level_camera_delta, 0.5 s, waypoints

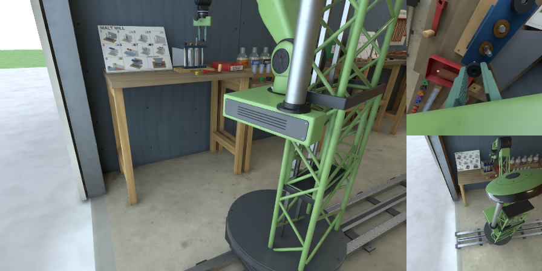R -3 36 1597, 0 100 0, -96 0 26, 27. Base. Camera 1018, 0 40 92, 100 -1 0

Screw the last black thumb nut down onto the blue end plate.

R500507500500493500473 B500500500
